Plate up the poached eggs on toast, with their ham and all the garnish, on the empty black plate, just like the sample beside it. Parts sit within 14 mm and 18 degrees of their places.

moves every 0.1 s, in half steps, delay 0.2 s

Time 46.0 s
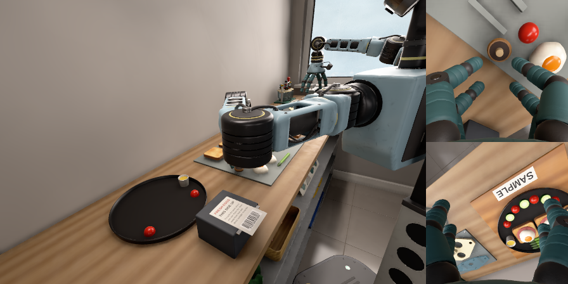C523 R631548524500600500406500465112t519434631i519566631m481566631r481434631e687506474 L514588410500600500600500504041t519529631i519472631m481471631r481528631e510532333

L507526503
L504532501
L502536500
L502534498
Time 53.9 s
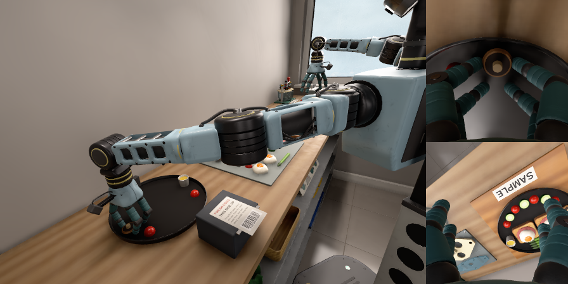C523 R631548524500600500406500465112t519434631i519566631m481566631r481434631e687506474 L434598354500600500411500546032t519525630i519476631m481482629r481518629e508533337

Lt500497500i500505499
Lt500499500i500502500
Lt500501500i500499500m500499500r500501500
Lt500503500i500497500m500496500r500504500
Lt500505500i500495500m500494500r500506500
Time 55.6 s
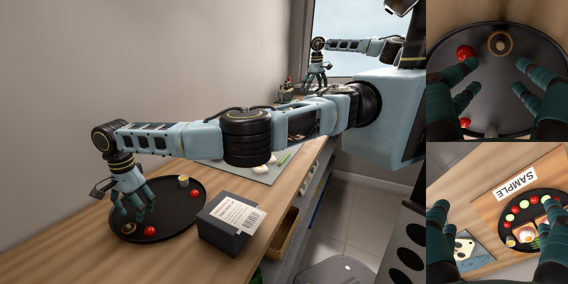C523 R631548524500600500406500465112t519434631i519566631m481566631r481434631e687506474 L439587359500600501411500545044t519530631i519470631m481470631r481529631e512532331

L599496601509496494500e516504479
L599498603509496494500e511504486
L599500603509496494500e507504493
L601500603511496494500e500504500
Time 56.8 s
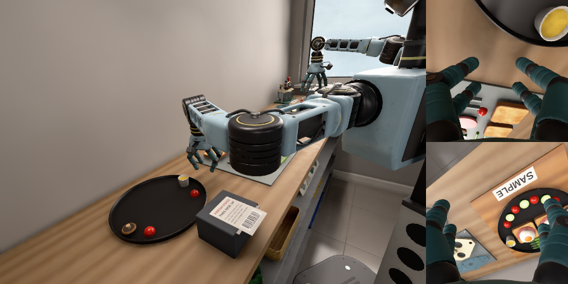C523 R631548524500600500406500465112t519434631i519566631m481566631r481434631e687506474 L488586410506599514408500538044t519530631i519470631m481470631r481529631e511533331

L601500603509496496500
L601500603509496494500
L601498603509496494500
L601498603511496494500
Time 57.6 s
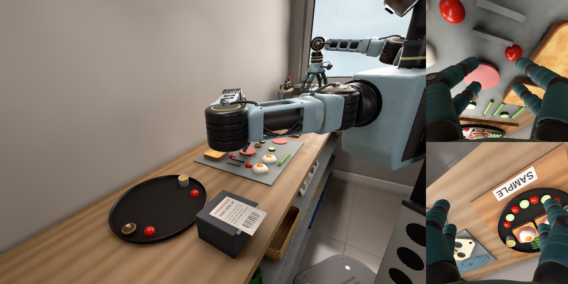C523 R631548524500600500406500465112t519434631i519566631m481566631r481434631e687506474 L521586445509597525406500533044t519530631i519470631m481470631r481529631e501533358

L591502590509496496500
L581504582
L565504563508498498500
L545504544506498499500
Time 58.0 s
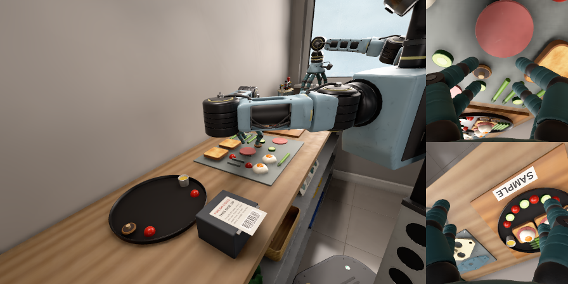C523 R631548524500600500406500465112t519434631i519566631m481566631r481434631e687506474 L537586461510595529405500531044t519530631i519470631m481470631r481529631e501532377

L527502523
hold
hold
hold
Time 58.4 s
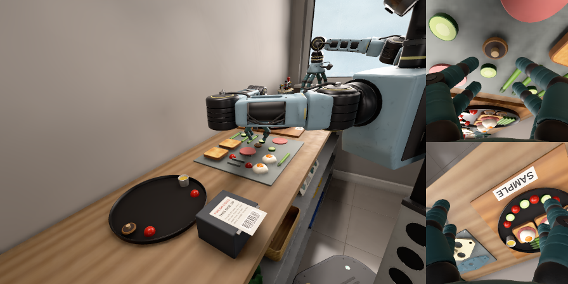C523 R631548524500600500406500465112t519434631i519566631m481566631r481434631e687506474 L544587469510594532405500530044t519530631i519470631m481470631r481529631e502532384

hold
hold
L502500498
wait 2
L502508498t500501500i500498500m500498500r500502500
L502518498502500500500
L502530500
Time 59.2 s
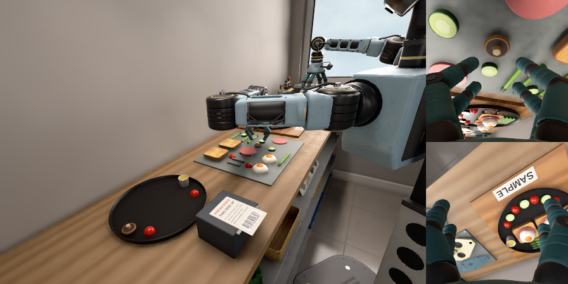C523 R631548524500600500406500465112t519434631i519566631m481566631r481434631e687506474 L544587469510594532405500530044t519530631i519470631m481470631r481530631e502532384

L500536500
L500534498
L502528498
L502518498
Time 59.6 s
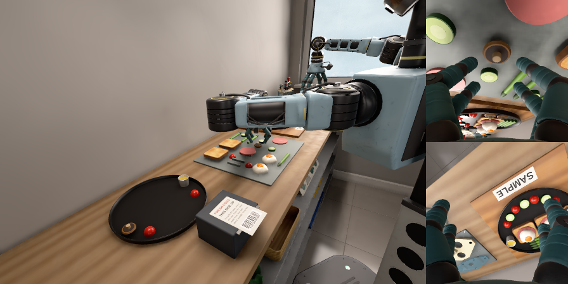C523 R631548524500600500406500465112t519434631i519566631m481566631r481434631e687506474 L544592469510594533405500530046t519531631i519469631m481469631r481531631e502534384

hold
hold
hold
hold
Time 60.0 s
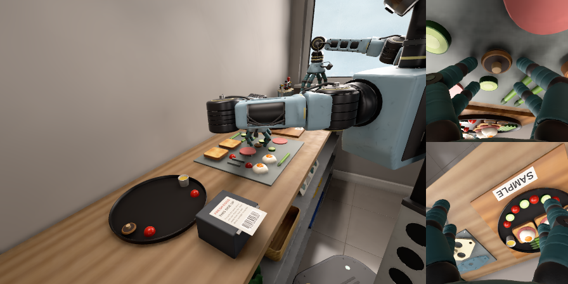C523 R631548524500600500406500465112t519434631i519566631m481566631r481434631e687506474 L544595469510594533405500530046t519531631i519469631m481469631r481531631e502535384

Lt500490500i500510500m500510500r500490500
Lt500497500i500505500m500505500r500495500
Lt500496499i500508499m500507499r500493499
Lt500496499i500508499m500507498r500494499
hold
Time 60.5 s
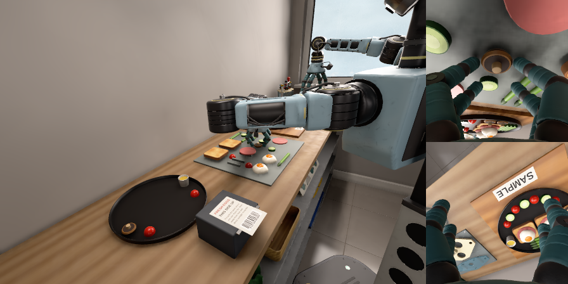C523 R631548524500600500406500465112t519434631i519566631m481566631r481434631e687506474 L544595469510594533405500530037t519527631i519473631m481475631r481525631e502535384

Lm500504499
Lt500496500i500507499m500503500r500497500
hold
Lt500496500
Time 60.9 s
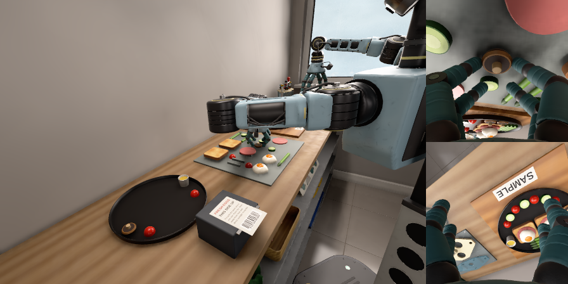C523 R631548524500600500406500465112t519434631i519566631m481566631r481434631e687506474 L544595469510594533405500530033t519525630i519475631m481481629r481520630e502535384

hold
L500500498
L500490498
L499476496500498500500
L490452490500494500500
L479438476500488500500i500505499m500499500r500501500
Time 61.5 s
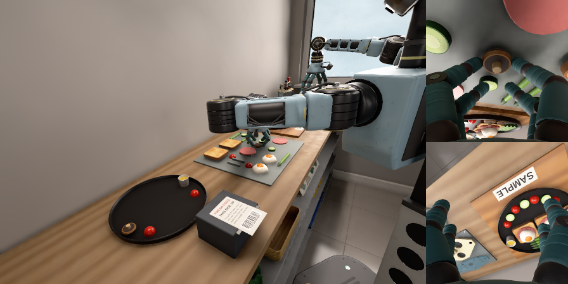C523 R631548524500600500406500465112t519434631i519566631m481566631r481434631e687506474 L544594469510594533405500530033t519525631i519475631m481482630r481519630e502535383

L454442454500478500500
L432460434500466500500
L415480421500458500500
L408492416500454500500
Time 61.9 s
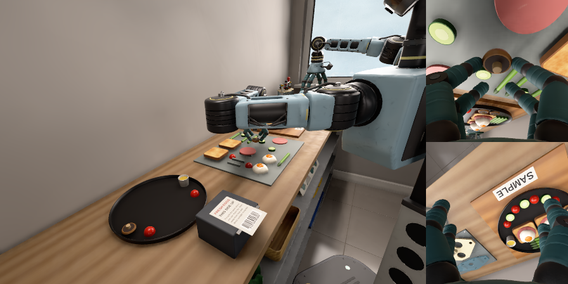C523 R631548524500600500406500465112t519434631i519566631m481566631r481434631e687506474 L537585463507594534402500519033t519525631i519475631m481481630r481519630e501532375

L408498412500454500500i500506499m500501500r500499500
L408498412498454500500t500496499i500507499r500498500
L408500412498454500500m500502500
L408500412498454500500
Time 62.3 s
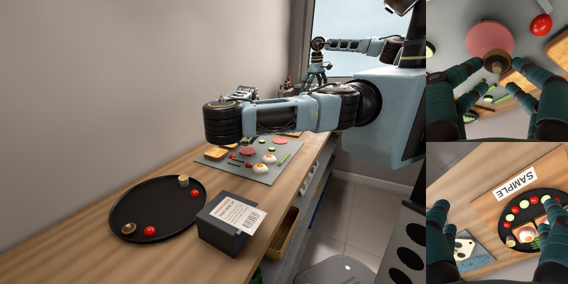C523 R631548524500600500406500465112t519434631i519566631m481566631r481434631e687506474 L521584449498594535400500492033t519525631i519475631m481481630r481519630e502532355

Re496502501 L406500412498452500500e532506412
L406498412498452500500e535510420
L408500412500454500500
L408500412500454502500
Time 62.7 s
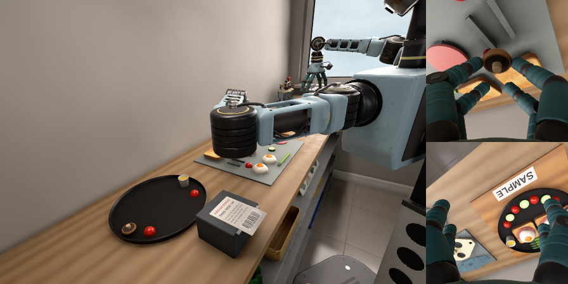C523 R631548524500600500406500465112t519434631i519566631m481566631r481434631e687506474 L505584434489594532406501466032t519524631i519476631m481483630r481518630e507533339

L408500412498454502500
L408498414498454502500
L408498414498454500500
L408498414498452500500e526504468
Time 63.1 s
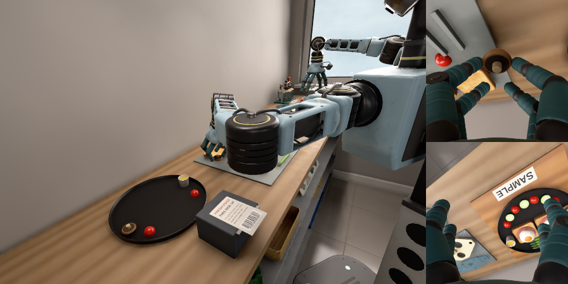C523 R631548524500600500406500465112t519434631i519566631m481566631r481434631e687506474 L488584419480594528419501442032t519524631i519476631m481483630r481518630e513533328

L408498414498452500500e523506471
L408498414500452502500e519508480
L408498414500454502500
L408498414498454502500
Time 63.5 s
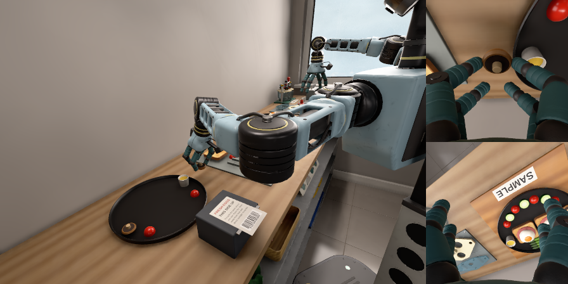C523 R631548524500600500406500465112t519434631i519566631m481566631r481434631e687506474 L472584405474594522438501422032t519524631i519476631m481483630r481518630e518534323

L408498414498454500500
L408498414498454502500
L408498414500454502500e493500507
L408498414498454502500e487504515
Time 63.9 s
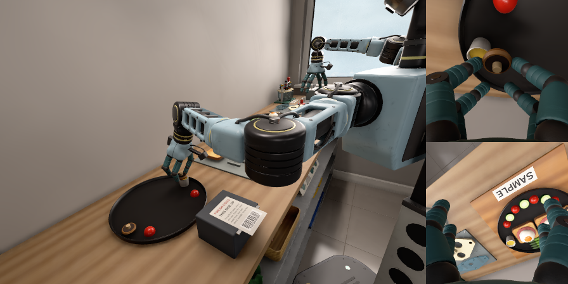C523 R631548524500600500406500465112t519434631i519566631m481566631r481434631e687506474 L455584390469594514461501408032t519524631i519476631m481483630r481518630e519533322

L408498416498452502500
L408498416498452502500
L406496416498454502500
L409498418500454502500
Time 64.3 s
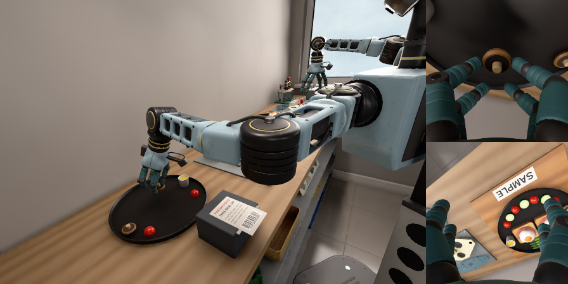C523 R631548524500600500406500465112t519434631i519566631m481566631r481434631e687506474 L439584376467594504488500401032t519524631i519476631m481483630r481518630e517534324

L413508421498458502500
L423524429498462502500
L441542448498470502500
L463554466498480502500
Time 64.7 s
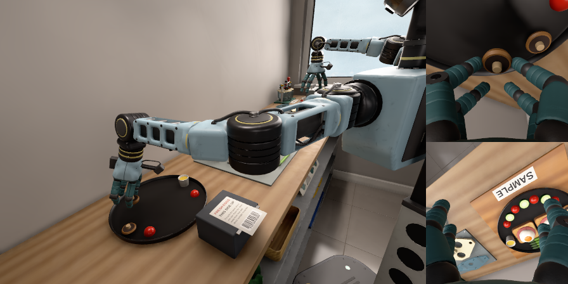C523 R631548524500600500406500465112t519434631i519566631m481566631r481434631e687506474 L423586362467594496513500401032t519524631i519476631m481483630r481518630e511533331

L482552483
L495542493
L500524498
Li500506499m500499500r500501500
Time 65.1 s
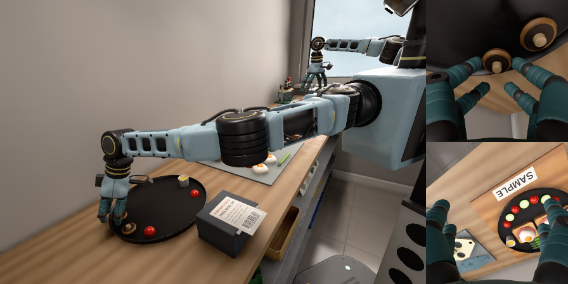C523 R631548524500600500406500465112t519434631i519566631m481566631r481434631e687506474 L418595357467594492522500402032t519524631i519476631m481483630r481518630e509533336

Lt500497499i500505499m500498500r500502500
hold
hold
Lt500496499r500499500
Lt500498500i500503500r500499500
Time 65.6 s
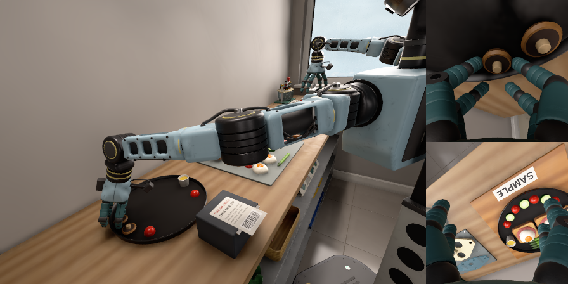C523 R631548524500600500406500465112t519434631i519566631m481566631r481434631e687506474 L418596357467594492522500402032t519525631i519476631m481481630r481519630e508533336

Lt500500501i500499500
Lt500502500i500498500m500498500r500503500
Lt500504500i500495500m500496500r500505500
Lt500505500i500495500m500495500r500506500
Lt500504500
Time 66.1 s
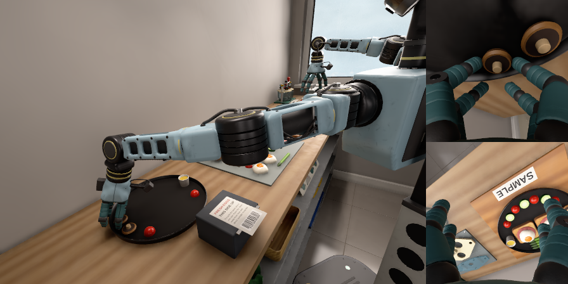C523 R631548524500600500406500465112t519434631i519566631m481566631r481434631e687506474 L418596357467594492522500402035t519526631i519474631m481480630r481520630e508533337

Lt500503500i500496500
Lt500503500i500496500
L502492502
L502480502
L508460509i500499501e503502495
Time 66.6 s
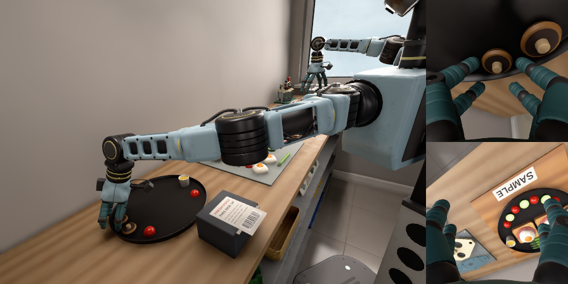C523 R631548524500600500406500465112t519434631i519566631m481566631r481434631e687506474 L418596357467594492522500402044t519531631i519470631m481476630r481525630e508533337

L518440519502502500500t500498500i500501501m500496501r500504501e506502491
L537438544502508498500i500501500m500495501e509502484
L557452571501512496500r500504501e509500484
L573472592501516494500m500497501
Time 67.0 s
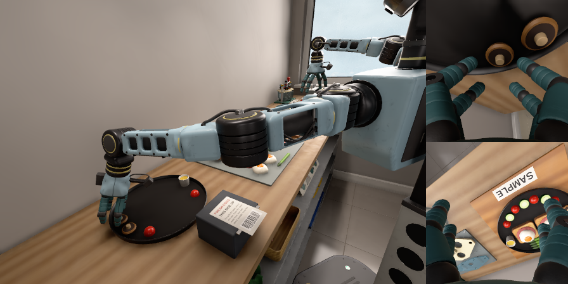C523 R631548524500600500406500465112t519434631i519566631m481566631r481434631e687506474 L420589360467594493521500402046t519531631i519469631m481474630r481526630e510533334

L581486604500518492500r500502500
L587496609500520492500
L589498613502520491500m500499500
L589500613502520491500
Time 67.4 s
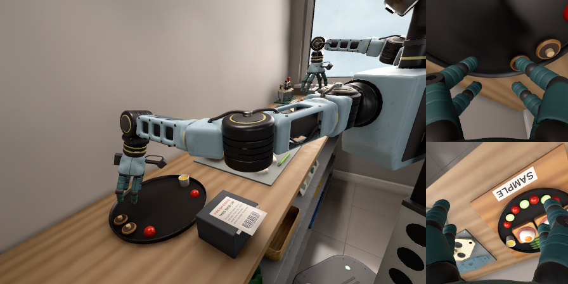C523 R631548524500600500406500465112t519434631i519566631m481566631r481434631e687506474 L431584375469595496512500401044t519530631i519470631m481471631r481529631e511533332

L589500613502520489500
L589500613500520490500
L589500613500520490500
L589500613500520490500
